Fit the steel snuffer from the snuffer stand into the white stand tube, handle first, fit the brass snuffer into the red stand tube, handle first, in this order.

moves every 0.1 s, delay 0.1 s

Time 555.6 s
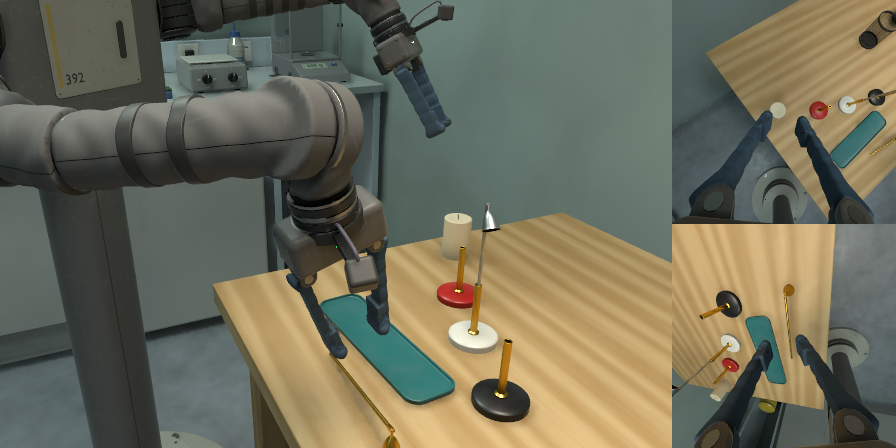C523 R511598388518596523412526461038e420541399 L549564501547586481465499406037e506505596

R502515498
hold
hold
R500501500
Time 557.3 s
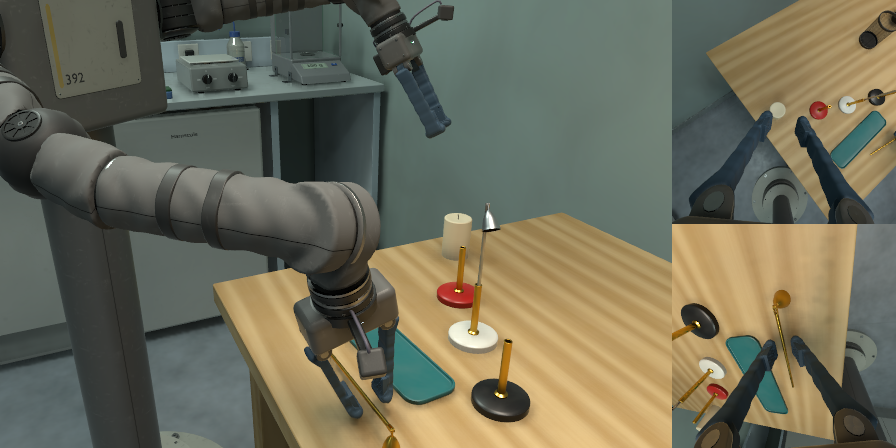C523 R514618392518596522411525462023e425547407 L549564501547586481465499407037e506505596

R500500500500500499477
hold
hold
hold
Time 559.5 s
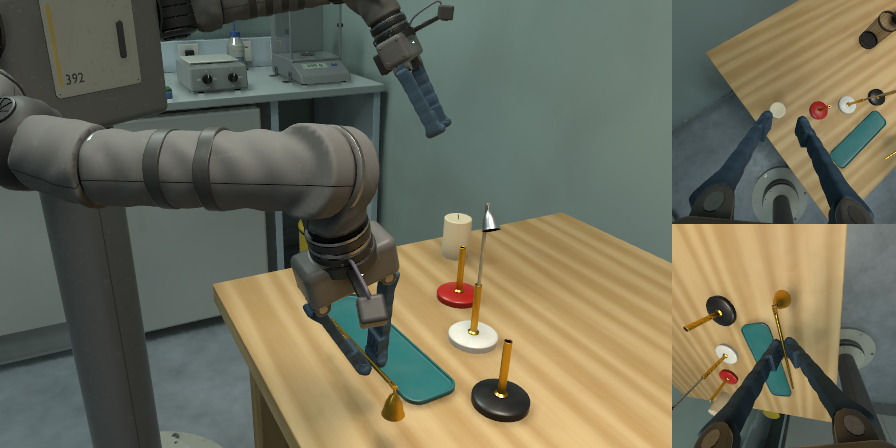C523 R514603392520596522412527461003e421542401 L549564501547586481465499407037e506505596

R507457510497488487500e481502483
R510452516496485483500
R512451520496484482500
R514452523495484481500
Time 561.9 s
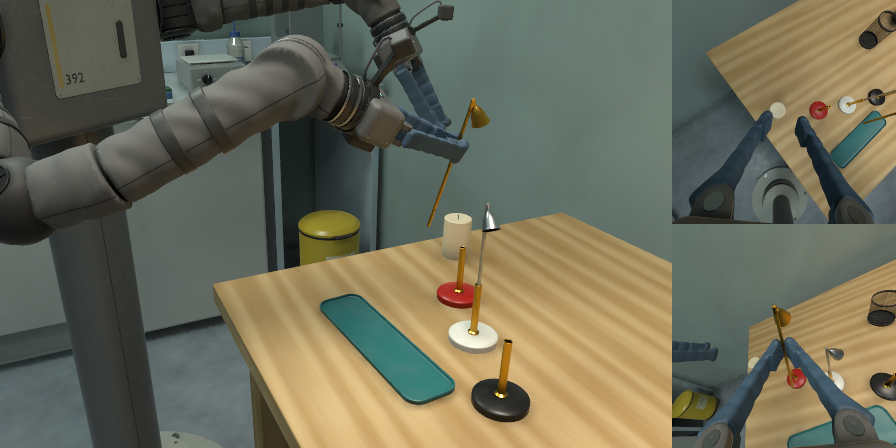C523 R548556447584540538534517408003e417561407 L549564501547586481465499406037e506505596

R521498537489487483500
R520502536492490487500
R518505532495493491500
R512509523
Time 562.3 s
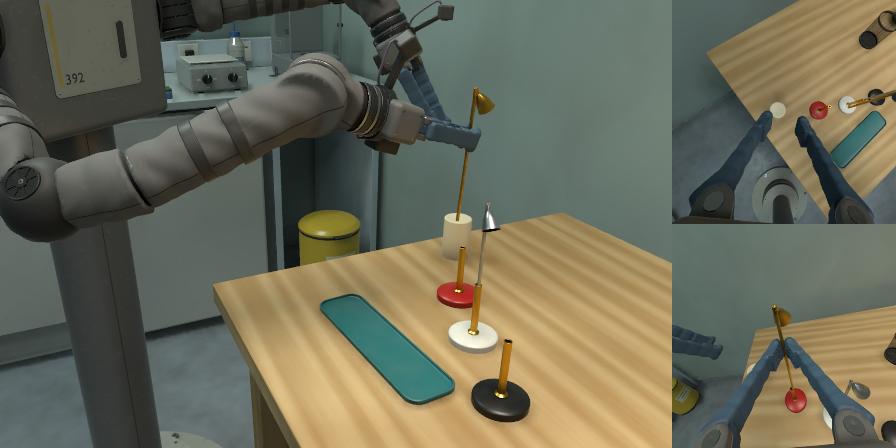C523 R554556458584531545547502412003e422562413 L549564501547586481465499406037e506505596

R507510513
R502508505
hold
R500502501
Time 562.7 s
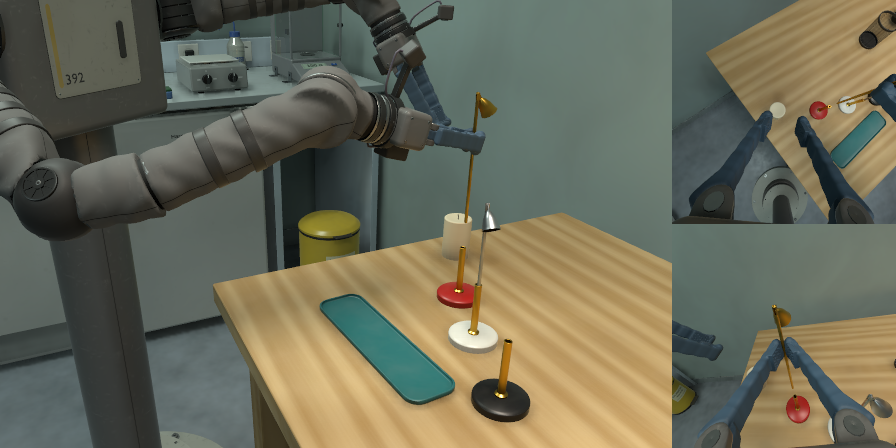C523 R556559461584529546548500412003e423564416 L549564501547586481465499407037e506505596

hold
hold
hold
R500510500499500500500
R500519500
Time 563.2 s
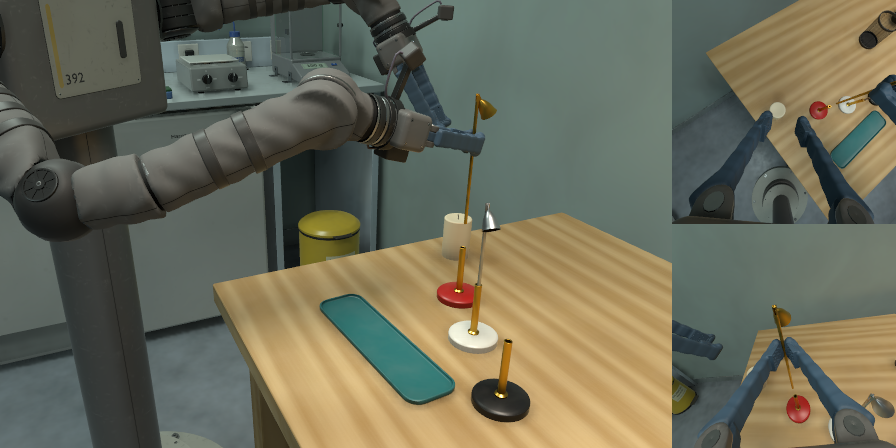C523 R556560461584530546548500412003e423564416 L549564501547586481465499407037e506505596

R500525500
R500524500
R500520499
R500516499
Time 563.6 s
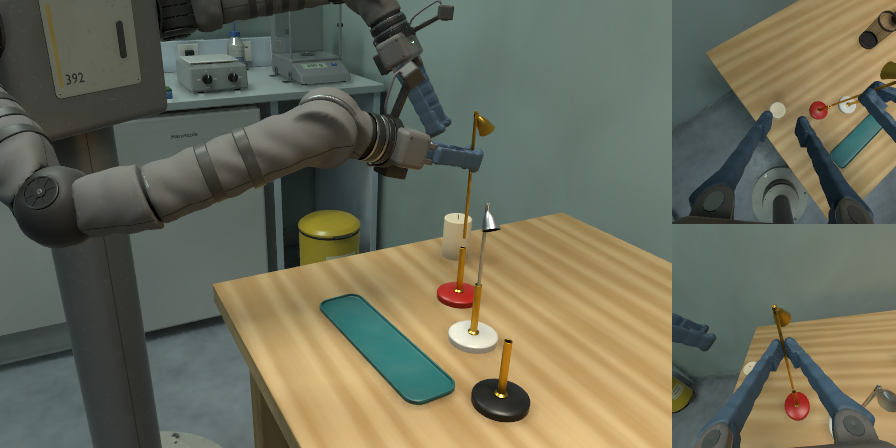C523 R556567461584530546548500412003e421567417 L549564501547586481465499407037e506505596

R500512499
R499511500
R499508500
hold
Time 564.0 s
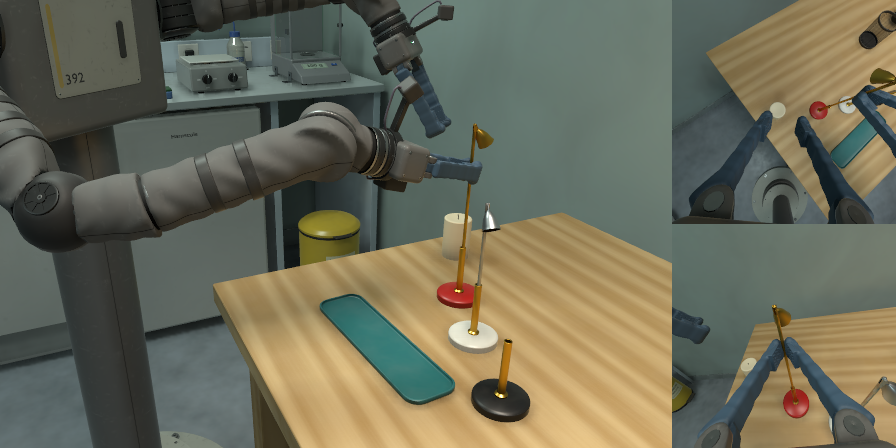C523 R556570461584530546548500412003e421569418 L549564501547586481465499407037e506505596

R500502500
hold
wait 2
R500509500e499505505
R500519500e498509507
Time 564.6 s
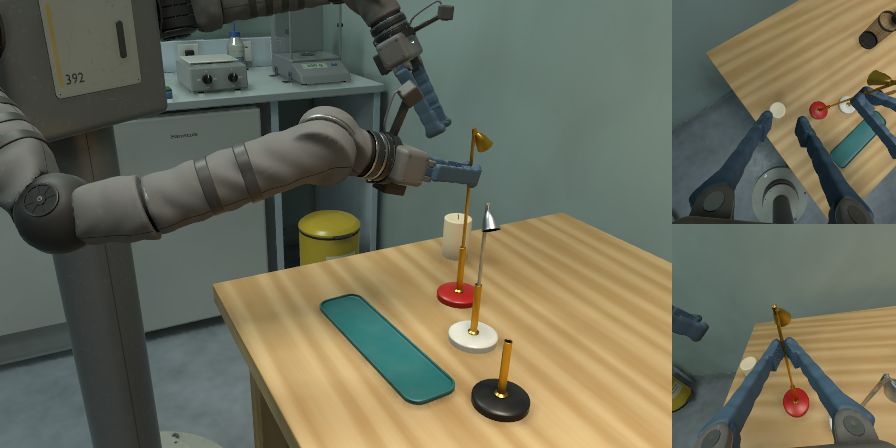C523 R556571461584530546548500412003e420569418 L549564501547586481465499407037e506505596

R500531500e496513510
R500537500e495515510
R500537500e495514510
R500533500e496511509
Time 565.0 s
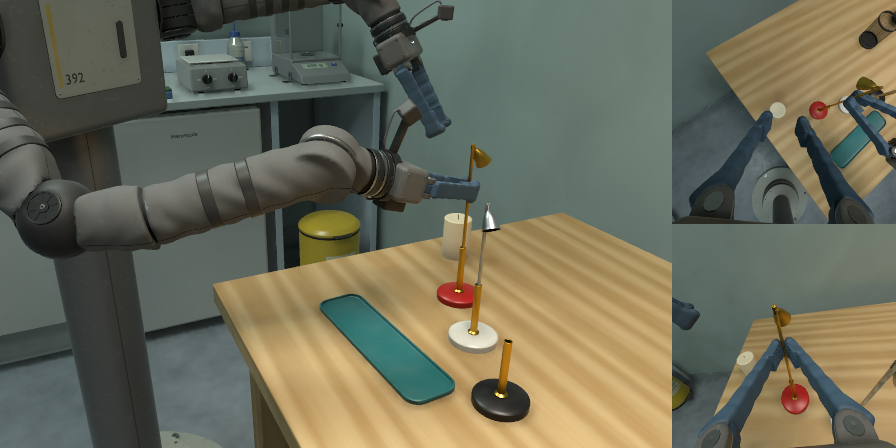C523 R556580461584530546548500412003e419573421 L549564501547586481465499407037e506505596

R500525500e498508507
R500517500e499506505
R500510500e499503503
Re500502502
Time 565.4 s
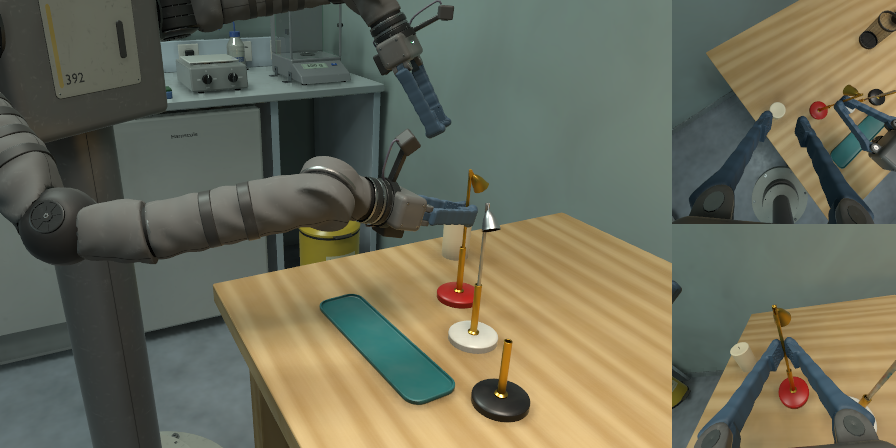C523 R556588461584530546548500412003e418575423 L549564501547586481465499407037e506505596

hold
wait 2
R500502500500500501519
hold
hold
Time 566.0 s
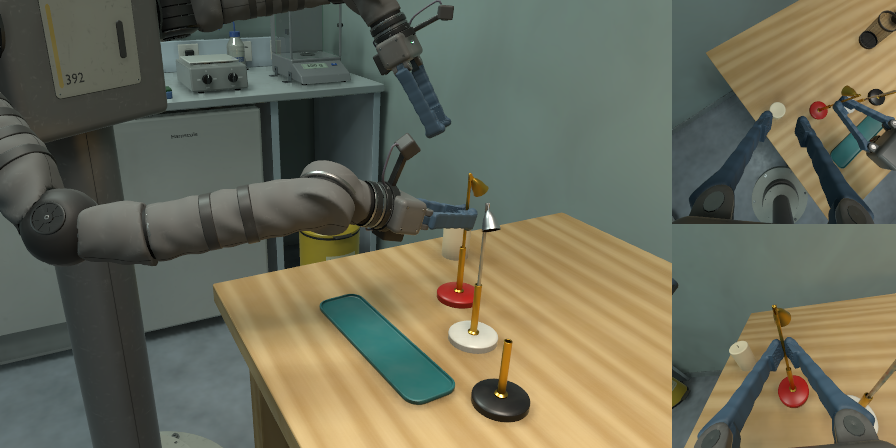C523 R556588461584530546548500412005e418576423 L549564501547586481465499407037e506505596

hold
R500500500
hold
R494497497499500500512
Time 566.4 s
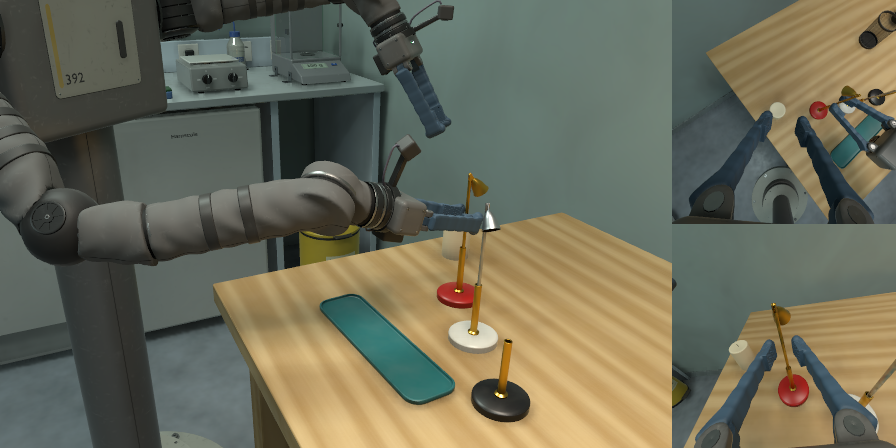C523 R556589461584530546548500412025e418575423 L549564501547586481465499407037e506505596

R485494492
R471490484
R458485477
R450482472
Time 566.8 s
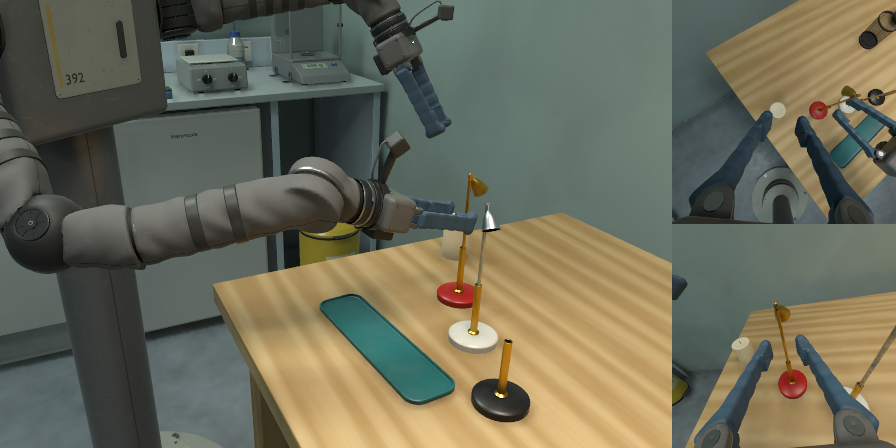C523 R547585456584531545547499412037e412577417 L549564501547586481465498407037e506505596

R449482472
R456484476
R466488483
R478491489
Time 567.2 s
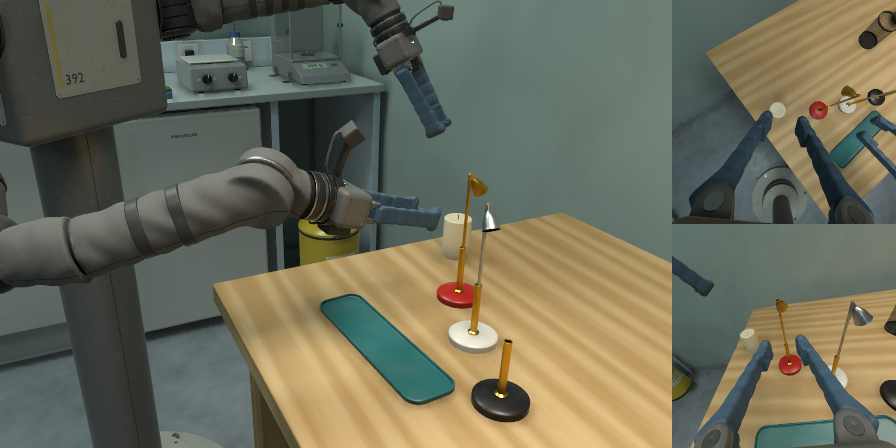C523 R534581449584531545547499412037e399578407 L549564501547586481464498407037e506505596

hold
R495498498
hold
hold
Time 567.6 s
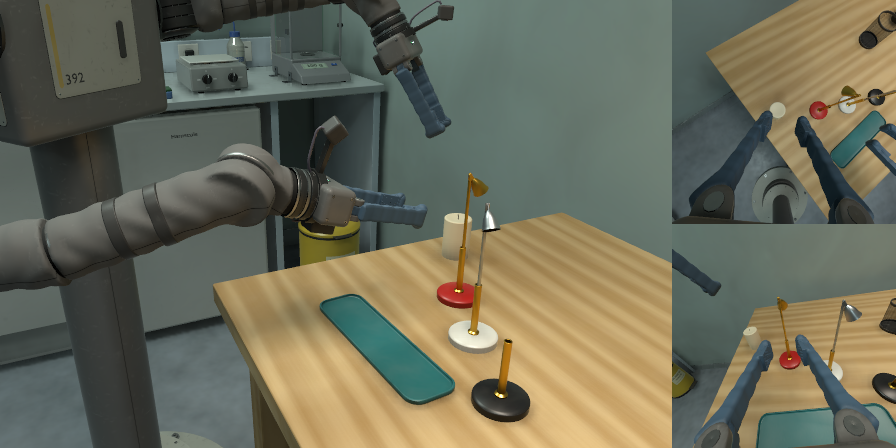C523 R531580448584531545548499412037e396578405 L549564501547586481465499407037e506505596

hold
hold
hold
hold
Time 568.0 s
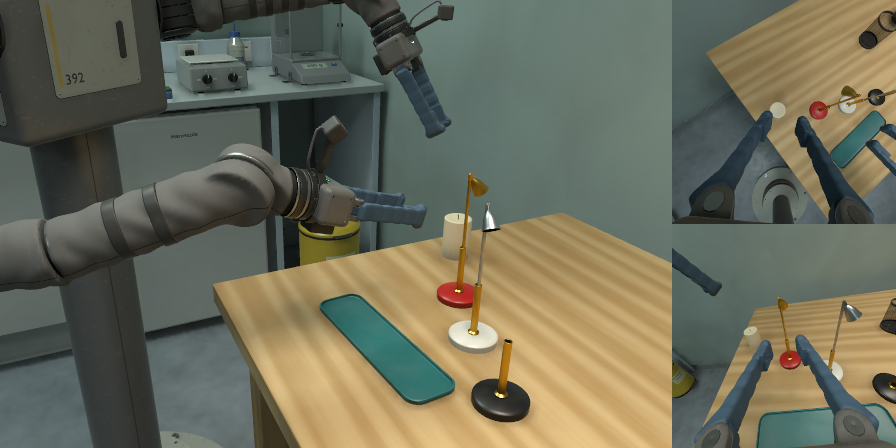C523 R531580448584531545548499412037e396578405 L549564501547586481465499407037e506505596

hold
hold
hold
hold
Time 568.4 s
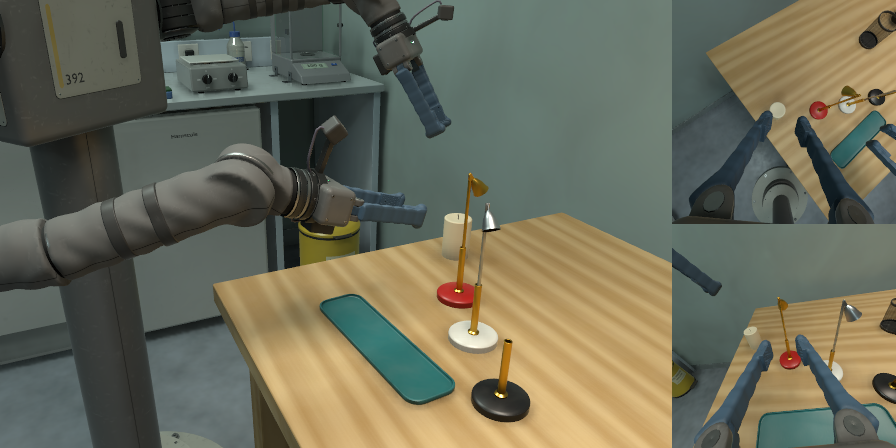C523 R531580448584531545548499412037e396578405 L549564501547586481465499407037e506505596

done
